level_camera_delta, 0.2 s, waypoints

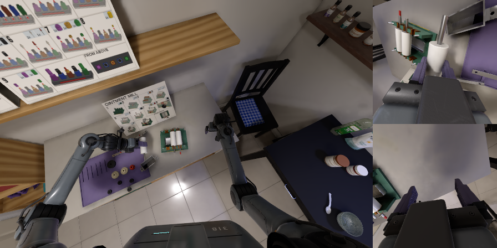R 189 823 264, 0 100 0, 100 0 6, 94. L -278 788 158, 51 85 11, -83 52 -19, 39. Base. Camera 940, 0 93 36, 100 0 0

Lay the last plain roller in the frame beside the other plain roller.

R500500501500500500500 L558497524503504488490 B500500500
